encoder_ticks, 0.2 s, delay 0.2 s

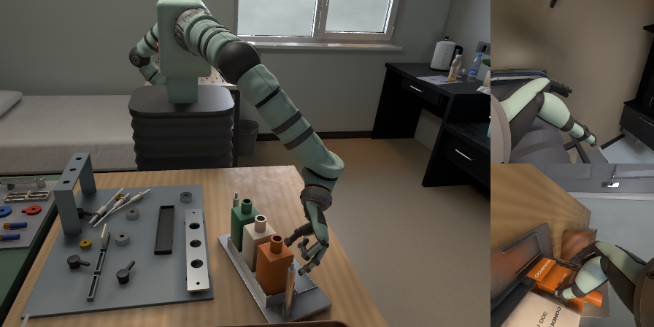R joints 33 89 -84 66 -147 78 -131, 180 -780 972, -69 -20 -70, 28 -96 0, 36, tips 11 6 104, 13 72 105, 5 36 57. L joints -48 27 -19 104 97 -8 72, 146 240 812, 82 -57 -10, -7 -27 96, 81, tips 13 10 103, 18 -89 104, 3 -90 105. Torso joints 394. Base. Camera -23 -1283 1469, 16 87 -47, 99 -16 4
2425,3056,1090,2798,375,2935,559,36,11,6,104,13,72,105,5,36,57,1504,2361,1828,3228,3152,1954,2867,81,13,10,103,18,-89,104,3,-90,105,394,0,0,2048

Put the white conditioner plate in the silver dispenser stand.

2489,3200,1106,2925,378,3010,468,35,12,6,104,13,72,105,5,36,61,1504,2361,1827,3228,3151,1955,2868,81,13,10,103,18,-89,104,3,-90,105,394,0,0,2048
